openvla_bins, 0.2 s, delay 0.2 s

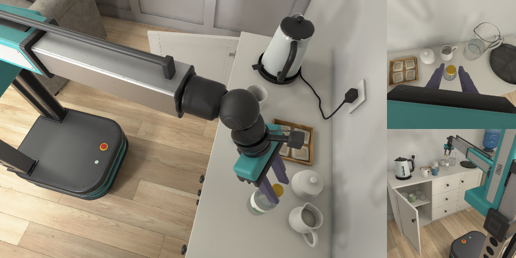R 204 144 593, 46 67 59, -56 73 -39, 46. Camera 1612, 2 -46 -89

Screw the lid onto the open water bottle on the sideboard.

127 128 128 129 104 82 91
